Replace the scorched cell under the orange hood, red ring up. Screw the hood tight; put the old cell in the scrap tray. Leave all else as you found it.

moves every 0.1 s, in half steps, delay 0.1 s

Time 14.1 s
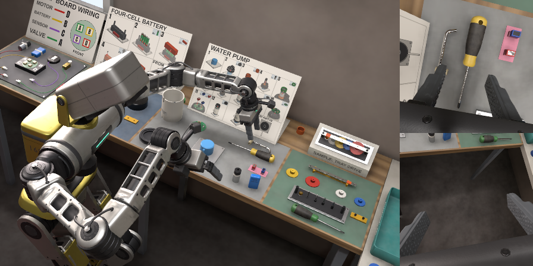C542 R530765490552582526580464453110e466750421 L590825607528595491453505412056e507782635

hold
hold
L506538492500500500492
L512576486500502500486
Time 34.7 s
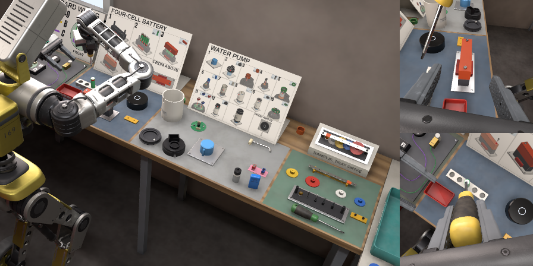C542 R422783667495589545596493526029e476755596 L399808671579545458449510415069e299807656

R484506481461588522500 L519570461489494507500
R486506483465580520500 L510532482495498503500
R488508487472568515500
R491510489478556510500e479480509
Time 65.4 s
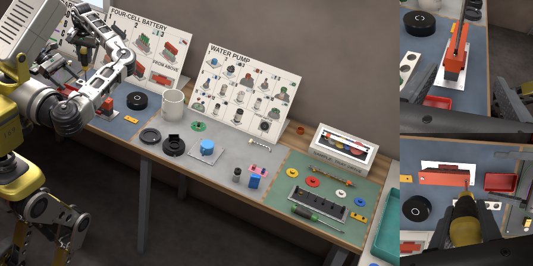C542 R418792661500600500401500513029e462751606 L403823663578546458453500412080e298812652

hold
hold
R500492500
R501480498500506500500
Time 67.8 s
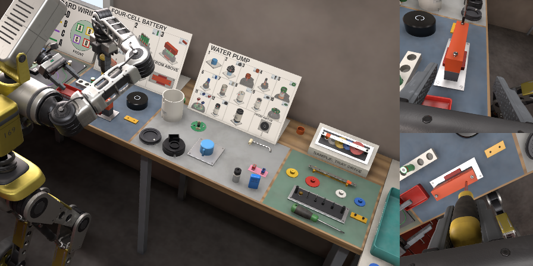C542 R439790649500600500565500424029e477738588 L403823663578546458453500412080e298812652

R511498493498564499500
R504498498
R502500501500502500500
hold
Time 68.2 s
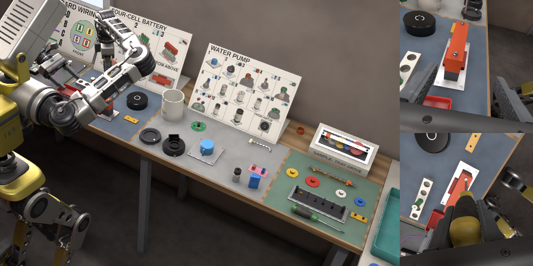C542 R442790648500600500521500402029e477735585 L403823663578546458453500412080e298812652

R500500500500506500500
R500504500500538500500
R502510501500568500500
R502510501500568500500
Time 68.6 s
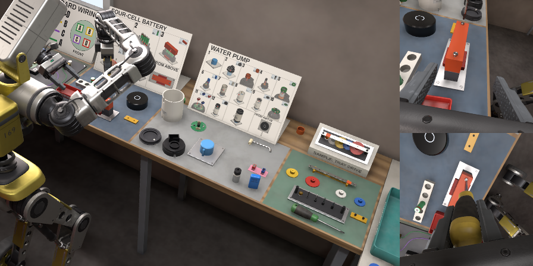C542 R442790648500600500509500400029e477734585 L403823663578546458453500412080e298812652

R500508500500550500500
R501510498500528500500
R500510500500502500500
R500508500500452500500
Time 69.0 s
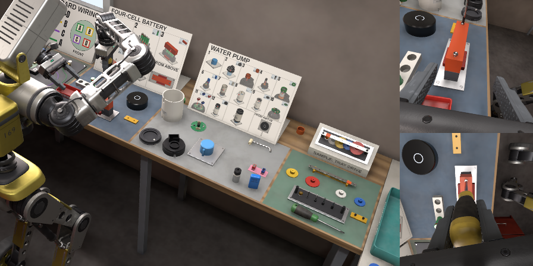C542 R442793648500600500471500404029e477733585 L403823663578546458453500412080e298812652

R500506500500404500500
R501506498499382502500
R501506498499380502500
R501506498500380500500e509520502
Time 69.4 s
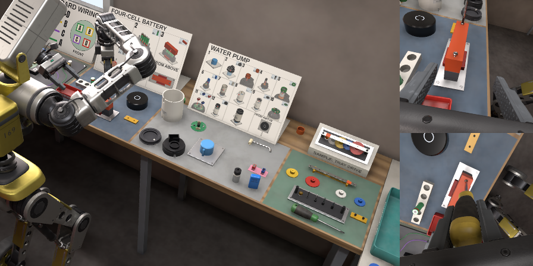C542 R442793648500600500528500404029e478737586 L403823663578546458453500412080e298812652

R500506500500378500500
R502506501500378500500
R502506501499380502500
R502504501500380503500
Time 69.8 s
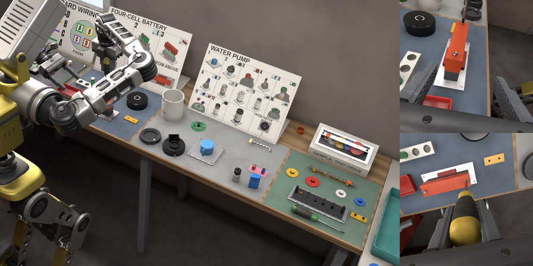C542 R442793648501600500592499462029e480741586 L403823663578546458453500412080e298812652

R500504500502380501500e506514500
R500504500502380501500
R502504501500380500500
R500504503499380502500
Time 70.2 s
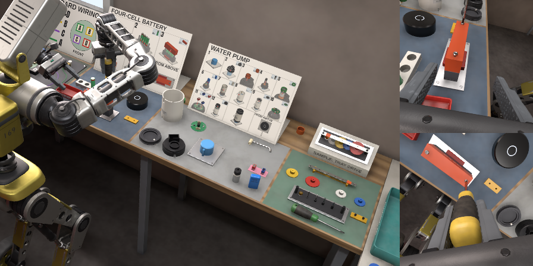C542 R443793648501600500588500548029e481744587 L403823663578546458453500412080e298812652

R500504503499380502500
R499504502502380501500
R499504502502380501500e504510498
R499504502500380503500
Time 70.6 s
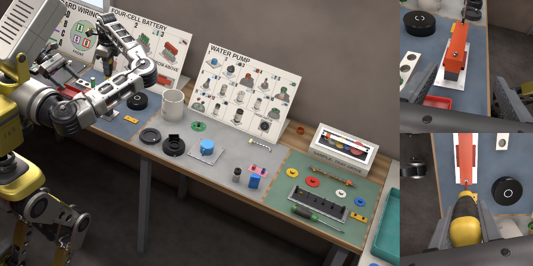C542 R443793648501600500517500599029e481748588 L403823663578546458453500412080e298812652

R499504502499380502500
R499504502499380502500
R497504500499382502500
R497504500499396502500
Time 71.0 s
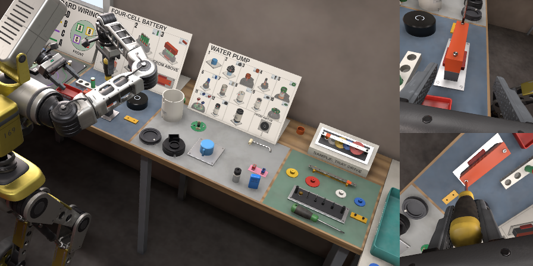C542 R443793648500600500433500575029e481750589 L403823663578546458453500412080e298812652

R498504499499414502500
R498504499499448502500
hold
hold
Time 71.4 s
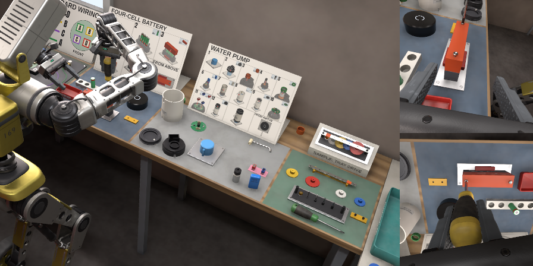C542 R443793648500600500403500523029e481752589 L403823663578546458453500412080e298812652

hold
R500496500
R500488500499508502500
R500488500500550500500
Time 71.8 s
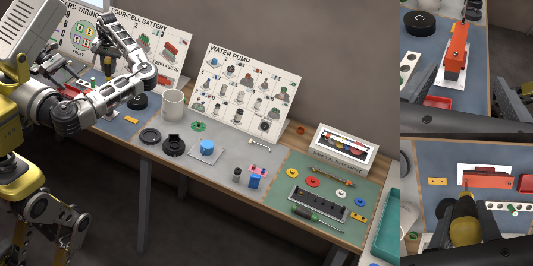C542 R443792648500600500402500522029e481752589 L403823663578546458453500412080e298812652

R500496500500594500500e501482493
R500500500500614500500
R501500498500618500500
R501500498500618500500
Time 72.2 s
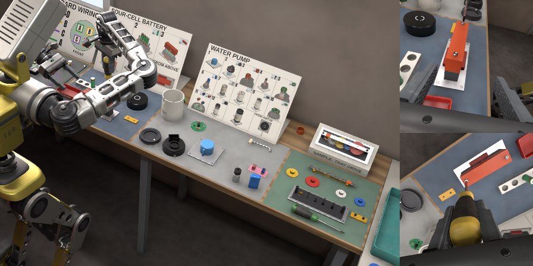C542 R443792648500600500439500579029e481749589 L403823663578546458453500412080e298812652

R501500498500618500500
R500500500501618498500
R498500499501618498500
R498500499500618500500e498480493
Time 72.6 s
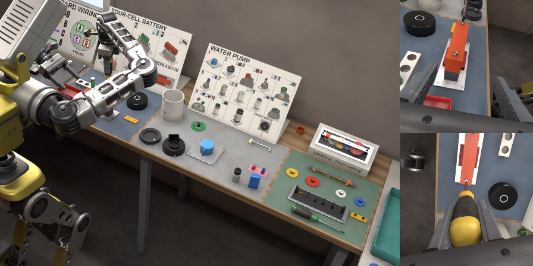C542 R443792648500600500524500597029e481747588 L403823663578546458453500412080e298812652

R501500498500618500500
R500500500500620500500
R498500499500620500500
R498500499500618500500
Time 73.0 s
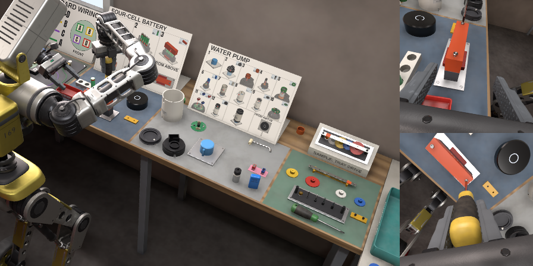C542 R443792648500600500591500542029e480743587 L403823663578546458453500412080e298812652

R498500499500618500500
R500500500500618500500
R499500502500618500500e493476496
R499500502500618500500
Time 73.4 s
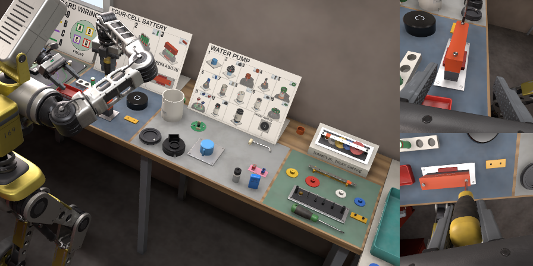C542 R443792648500600500589500455029e480741586 L403823663578546458453500412080e298812652

R499500502500618500500
R500500500500618500500
R500500500498616499500
R499500502500604500500
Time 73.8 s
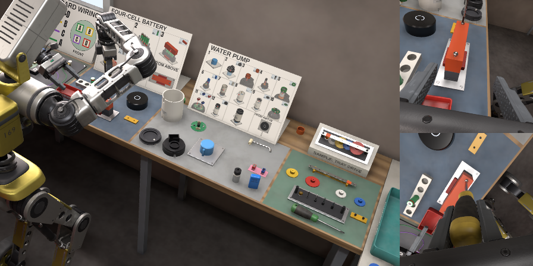C542 R442792648500600500521500402029e478736585 L403823663578546458453500412080e298812652

R499500502500586500500
R500506500500550500500
R500510500500508500500
R500508500500452500500
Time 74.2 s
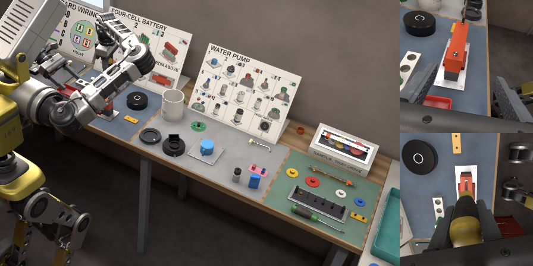C542 R442793648500600500471500404029e477733585 L403823663578546458453500412080e298812652

R501506498500406500500e507514501
R501506498500384500500
R501506498500380500500
R503506500500380500500
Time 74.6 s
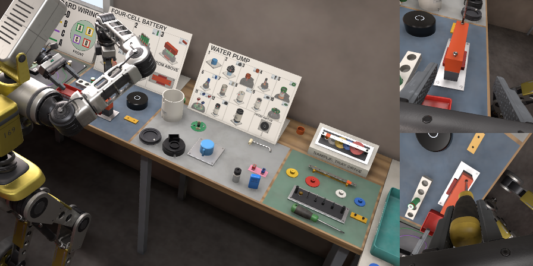C542 R442793648500600500538500408029e478736585 L403823663578546458453500412080e298812652

R503506500499380502500
R502506501500378500500
R500506500500378500500
R502506501500380500500
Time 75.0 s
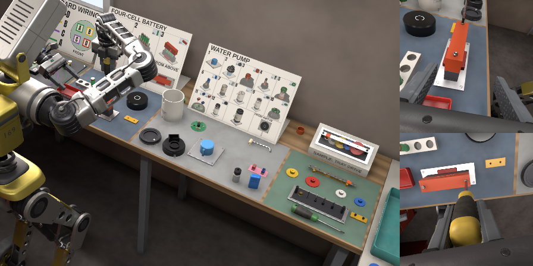C542 R442793648500600500596499472029e479740586 L403823663578546458453500412080e298812652

R503506500500380503500e507514498
R503506500500380503500
R500506500502378501500
R499506502500378500500
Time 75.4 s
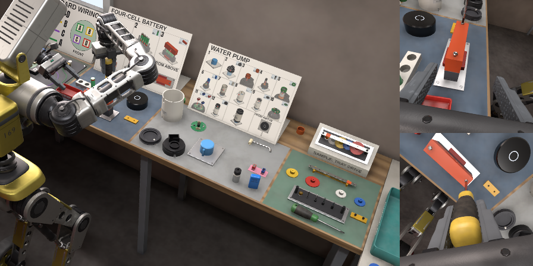C542 R443793648500600500582500557029e480743587 L403823663578546458453500412080e298812652

R500506503499380502500
R500506503499380502500
R502506501500378503500
R500506500500378503500
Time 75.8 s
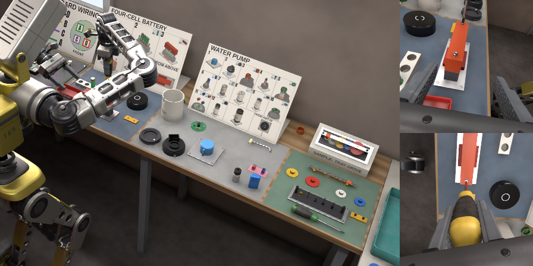C542 R443793648501600500506500600029e481747588 L403823663578546458453500412080e298812652

R499506502499380502500e502510501
R499506502500380500500
R499506502499382502500
R500506500499394502500
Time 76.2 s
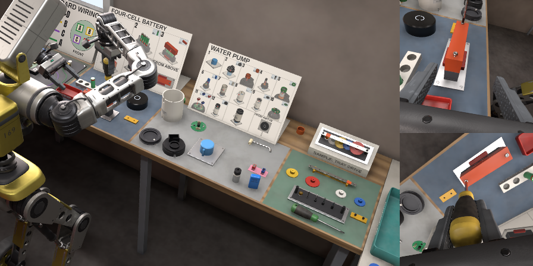C542 R443793648501600500426500567029e481749588 L403823663578546458453500412080e298812652

R500506500499412502500
R498506499500448500500
R500506500500480500500
R500506500
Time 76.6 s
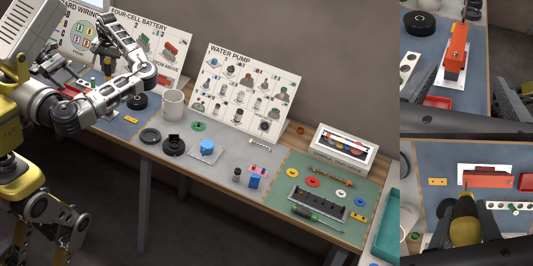C542 R443793648501600500403501522029e481751589 L403823663578546458453500412080e298812652

hold
R500504500
R500496500
R500490500499508502500
R500488500500550500500
R501494498500594500500
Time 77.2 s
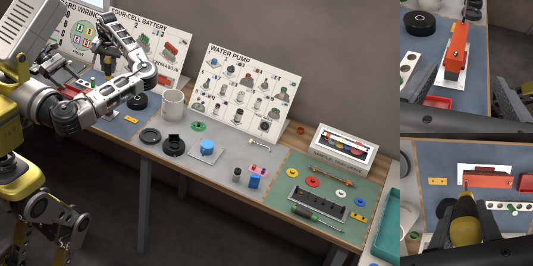C542 R443792648500600500403500524029e481751589 L403823663578546458453500412080e298812652

R501500498500614500500e501484493
R503500500500618500500
R500500500500618500500
R500500500500618500500
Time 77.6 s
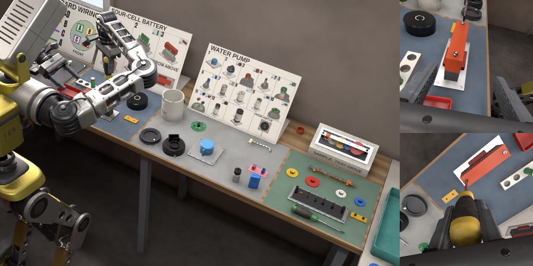C542 R443791648500600500448500586029e481748588 L403823663578546458453500412080e298812652

R501500498500618500500
R500500497500618500500
R498500499501618498500e498480493
R498500499501620498500
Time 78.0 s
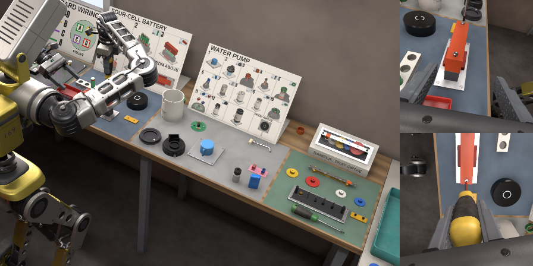C542 R443792648500600499534501594029e481746587 L403823663578546458453500412080e298812652

R498500499500620500500
R500502500500618500500
R499500502500618500500
R498500499500618500500e494478495
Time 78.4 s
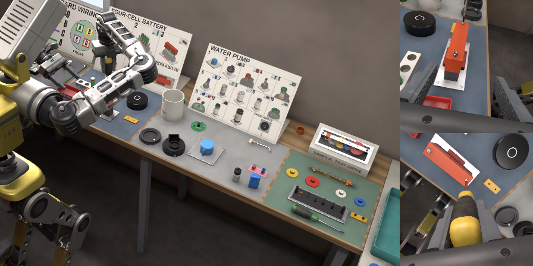C542 R443792648500600500595500531029e480742586 L403823663578546458453500412080e298812652

R500500500500618500500
R499500502500618500500
R499500502500618500500
R498500499500618500500
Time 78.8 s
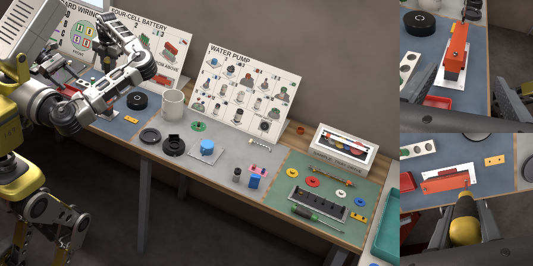C542 R442792648500600500584500446029e479738586 L403823663578546458453500412080e298812652

R499500502500618500500
R499500502500616500500e488474498
R500500500500604500500
R500500500500586500500
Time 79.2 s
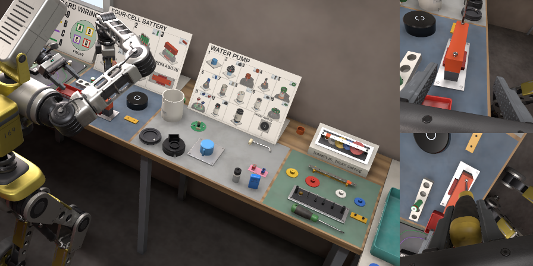C542 R442792648500600500511500401029e477734585 L403823663578546458453500412080e298812652

R500506500500550500500
R500510500500508500500
R500508500500452500500
R500506500500406500500
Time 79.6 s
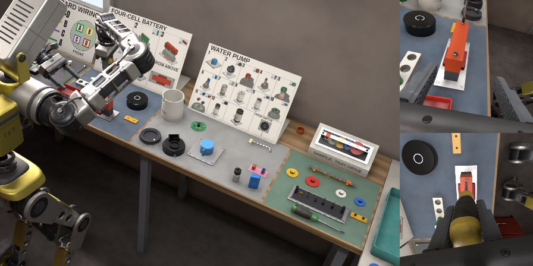C542 R442793648500600500473500404029e476732585 L403823663578546458453500412080e298812652

R501506498500384500500
R501506498499380502500
R503506500499380502500
R503506500500380500500e509522502
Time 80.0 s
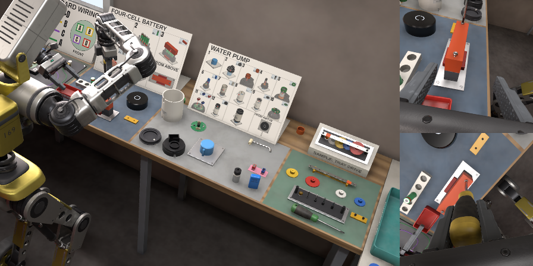C542 R442793648500600500548500412029e478736585 L403823663578546458453500412080e298812651

R501506498502378501500
R500506500500378500500
R502506501500378500500
R502506501499380502500e506518502
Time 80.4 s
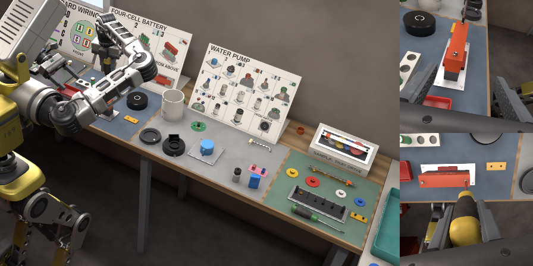C542 R442793648501600500599499483029e480741586 L403823663578546458453500412080e298812652

R502506501500380503500
R502506501500378503500
R502506501502378501500
R502506501500380500500
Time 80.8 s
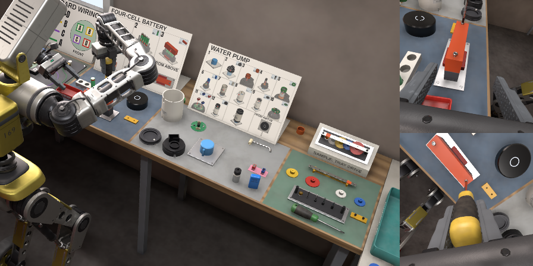C542 R443793648500600500575500567029e481744587 L403823663578546458453500412080e298812652

R500506503499380502500e502514504
R500506503499380502500
R500506500502378501500
R500506500502378501500
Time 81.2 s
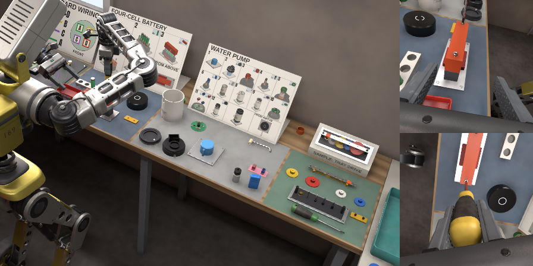C542 R443793648500600500495500600029e481747588 L403823663578546458453500412080e298812652

R499506502499380502500
R499506502499382502500
R499506502499394502500
R500506500499412502500e501504498
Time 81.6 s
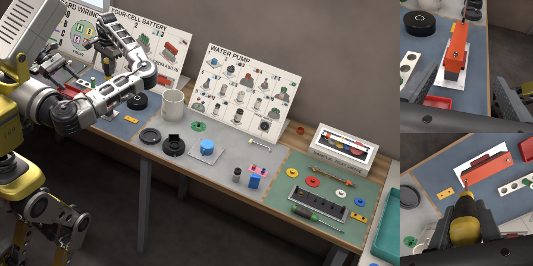C542 R443793648500600500419500559029e481750589 L403823663578546458453500412080e298812652

R500506500500448500500
hold
R500506500500496500500
hold
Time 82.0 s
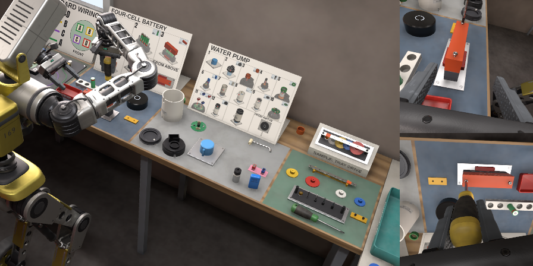C542 R443793648500600500403500522029e481750589 L403823663578546458453500412080e298812652

R500504500
R500496500
R500490500499506502500
R500488500500548500500
R500494500500594500500
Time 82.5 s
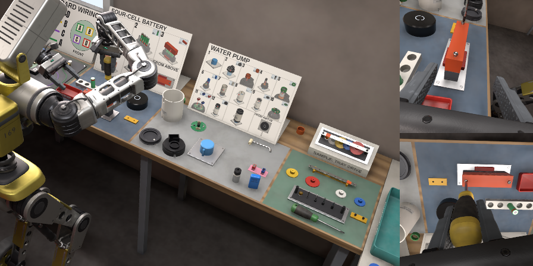C542 R443791648500600500404500528029e481750589 L403823663578546458453500412080e298812652

R501500498500614500500
R503502500500618500500
R501500498500618500500
R501500498500618500500
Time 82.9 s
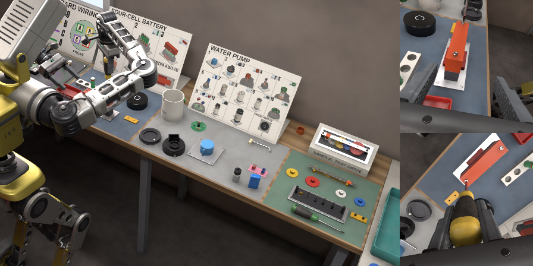C542 R443791648500600500458500591029e481748588 L403823663578546458453500412080e298812652

R500500500500618500500e498484496
R500500500500620500500
R498500499500620500500
R498500499500618500500
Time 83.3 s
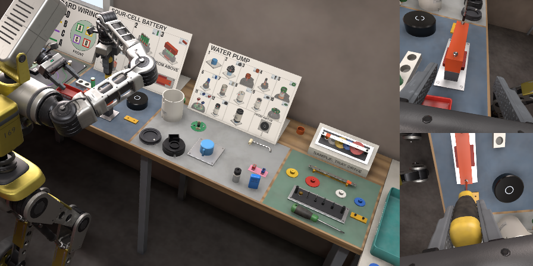C542 R443791648500600500545500589029e481745587 L403823663578546458453500412080e298812652

R498498499501618498500e495480496
R498500499501618498500
R498500499500618500500
R500500500499618502500e494480495
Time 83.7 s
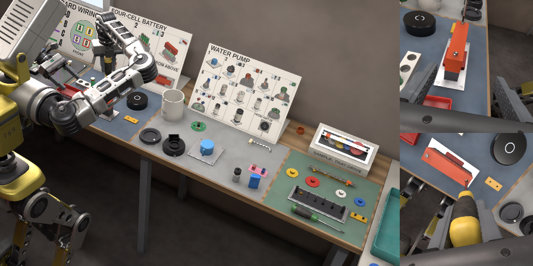C542 R442792648500600500598500521029e480742586 L403823663578546458453500412080e298812652

R499500502500618500500
R497500500500618500500
R498500499500618500500
R500500500500620500500
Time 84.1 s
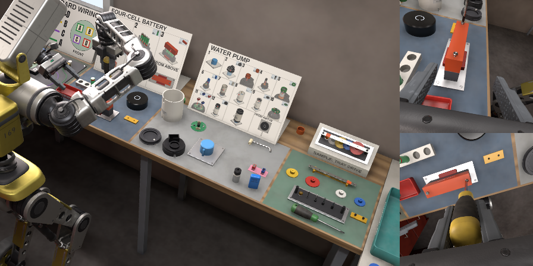C542 R442792648500600500577500437029e479738585 L403823663578546458453500412080e298812652

R499500502500620500500e488474498
R499500502500616500500
R502500501500604500500
R502502501500584500500
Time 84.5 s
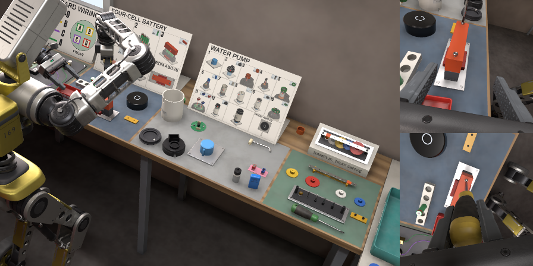C542 R442792648500600500500500400029e477733585 L403823663578546458453500412080e298812652

R500506500500548500500
R500510500500508500500
R500508500500452500500
R500506500500406500500
